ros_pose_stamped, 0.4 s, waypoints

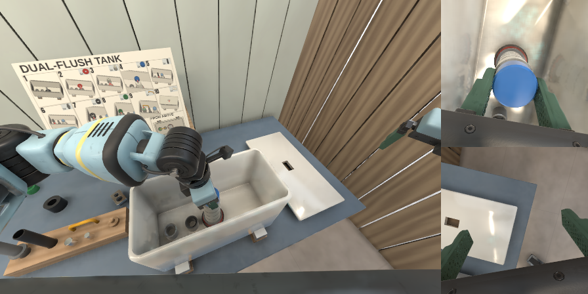R 408 -472 330, 24 -24 -94, -70 -71 0, 110. L 378 23 204, 6 -20 -98, -94 -33 1, 47. Base. Head -1 47. Camera 183 -1 616, 68 -1 -73, -2 -100 0
right_pose: {position: {x: 0.4084, y: -0.4720, z: 0.3305}, orientation: {x: 0.912, y: -0.373, z: 0.158, w: 0.067}}
right_gripper: {position: 0.1100}
left_pose: {position: {x: 0.3780, y: 0.0232, z: 0.2041}, orientation: {x: 0.812, y: -0.574, z: 0.086, w: 0.065}}
left_gripper: {position: 0.0468}
base: {forward: 0.0000, left: 0.0000, turn_left: 0.000}
head: {pan: -0.017, tilt: 0.821}

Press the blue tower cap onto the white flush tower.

right_pose: {position: {x: 0.4082, y: -0.4720, z: 0.3309}, orientation: {x: 0.912, y: -0.372, z: 0.158, w: 0.066}}
left_pose: {position: {x: 0.3774, y: 0.0241, z: 0.1899}, orientation: {x: 0.812, y: -0.574, z: 0.086, w: 0.065}}
left_gripper: {position: 0.0368}
base: {forward: -0.0001, left: 0.0000, turn_left: 0.000}
head: {pan: -0.018, tilt: 0.821}
